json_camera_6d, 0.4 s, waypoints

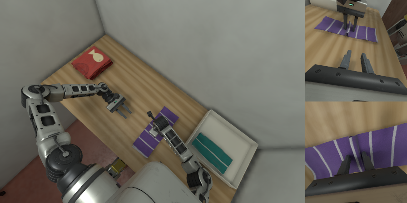R 24 177 855, -8 34 94, 64 -70 31, 35. L -154 78 832, 63 71 32, -63 71 -31, 30. Base. Camera 1653, 8 -34 -94
{"right": {"position": [0.024, 0.177, 0.855], "rotation": [-0.765, -0.623, 0.164, 0.640, -0.704, 0.309], "gripper": 0.035}, "left": {"position": [-0.154, 0.078, 0.832], "rotation": [0.447, 0.010, -0.894, -0.634, 0.709, -0.309], "gripper": 0.030}, "base": [0.000, 0.000, 0.000]}

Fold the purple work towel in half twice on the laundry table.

{"right": {"position": [0.024, 0.179, 0.858], "rotation": [-0.765, -0.622, 0.165, 0.639, -0.704, 0.310], "gripper": 0.030}, "left": {"position": [-0.154, 0.078, 0.832], "rotation": [0.447, 0.010, -0.894, -0.634, 0.709, -0.309], "gripper": 0.030}, "base": [0.000, 0.000, 0.000]}
